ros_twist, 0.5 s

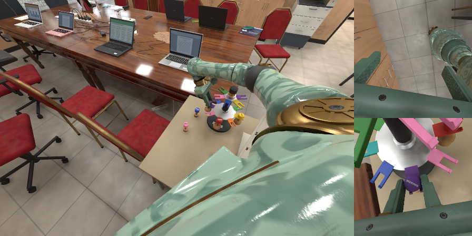R 403 -492 911, -49 -20 -85, -37 93 -1, 29. L 170 502 1313, 0 0 -100, 0 -100 0, 110. Base. Head -37 53. Camera 108 -45 1423, 49 -36 -80, -60 -80 0

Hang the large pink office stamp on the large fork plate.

right_twist: {linear: {x: 0.009, y: 0.006, z: 0.018}, angular: {x: 0.00, y: 0.00, z: 0.00}}
right_gripper: {position: 0.040}
left_twist: {linear: {x: 0.000, y: 0.000, z: 0.000}, angular: {x: 0.00, y: 0.00, z: 0.00}}
left_gripper: {position: 0.110}
cmd_vel: {linear: {x: 0.000, y: 0.000}, angular: {z: 0.000}}
head: {pan: 0.00, tilt: 0.00}
